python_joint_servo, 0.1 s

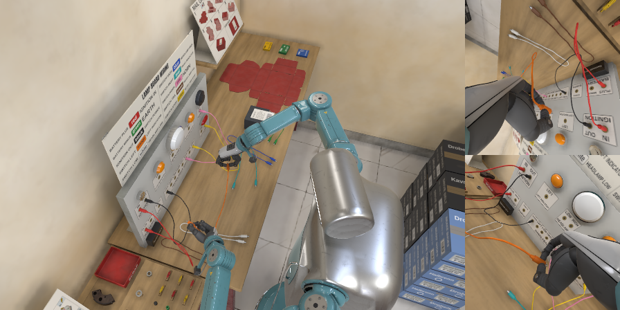R joints 102 70 -104 119 62 -55 48, 486 -289 209, 0 -1 -100, 98 20 0, 0, tips 17 37 105, 21 57 107, 6 45 63. L joints 69 41 -81 123 24 -42 -77, 515 25 252, 94 -34 0, 24 67 71, 1, tips 18 -35 106, 19 -56 108, 7 -45 62. Torso joints 354. Base. Camera 191 532 1329, 20 -61 -77, -95 -32 0
right.servo_j([1.783, 1.214, -1.813, 2.075, 1.075, -0.959, 0.836])
right.gripper.move(0.000)
right.move_thumb(0.017, 0.037, 0.105)
right.move_index(0.021, 0.057, 0.107)
right.move_middle(0.006, 0.045, 0.063)
left.servo_j([1.206, 0.724, -1.406, 2.146, 0.422, -0.731, -1.350])
left.gripper.move(0.001)
left.move_thumb(0.018, -0.035, 0.106)
left.move_index(0.019, -0.056, 0.108)
left.move_middle(0.007, -0.045, 0.062)
torso.move(0.354)
base.move(0.000, 0.000, 0.000)

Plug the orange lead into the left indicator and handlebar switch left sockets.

right.servo_j([1.819, 1.113, -1.824, 2.086, 1.195, -0.895, 0.661])
right.move_thumb(0.019, 0.049, 0.099)
right.move_index(0.021, 0.044, 0.098)
left.servo_j([1.204, 0.722, -1.407, 2.145, 0.419, -0.732, -1.349])
left.gripper.move(0.000)
left.move_thumb(0.019, -0.042, 0.103)
left.move_index(0.020, -0.047, 0.102)
